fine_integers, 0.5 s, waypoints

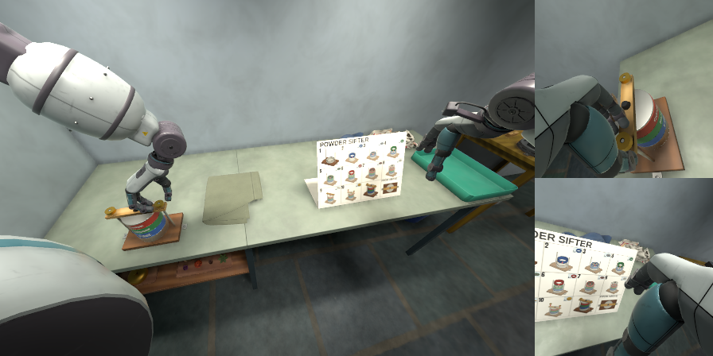R 751 -225 339, 0 0 -100, 100 0 0, 119, tips 21 -14 152, 30 130 154, 6 130 155. L 370 541 179, 1 0 -100, 81 -58 1, 39, tips 22 -28 153, 30 -88 154, 5 -87 154. Base. Head 25 45. Camera 177 34 671, 65 30 -70, 42 -91 0
75139,-22536,33933,22206,22215,-5,11900,2132,-1358,15191,2994,12959,15360,575,13027,15451,36992,54135,17929,27898,14327,61,3898,2150,-2789,15265,2951,-8769,15415,518,-8686,15422,0,0,0,4290,7782

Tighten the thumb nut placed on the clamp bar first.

75098,-22578,34054,22205,22214,0,11900,2125,-1353,15192,2996,12954,15362,572,13023,15453,36727,54233,17929,18958,24962,-92,3799,2175,-2907,15338,2944,-8735,15416,487,-8678,15419,-23,-20,2,4287,7782
